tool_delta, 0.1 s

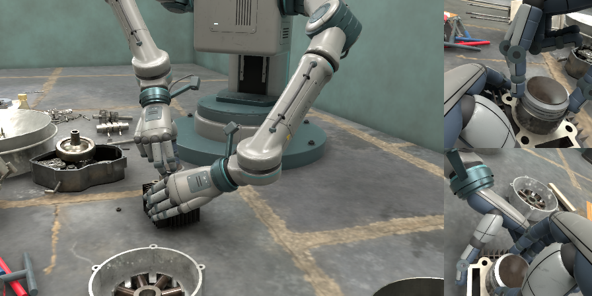R -96 309 770, 22 98 0, -5 1 -100, 41, tips 18 15 123, 23 71 123, 3 70 123, -8 28 64, -17 31 56. L -93 365 759, -35 65 67, 89 0 46, 93, tips 17 13 121, 22 -103 119, 4 -98 124, -12 -100 120, -28 -103 97. Camera 420, 1 32 95, 100 -2 0

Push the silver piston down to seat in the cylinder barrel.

R498501506501501501485t502547480i498489498m502475490r500500499l500500501 L500500503500500500491t497469502i499529504m501517500r500504501
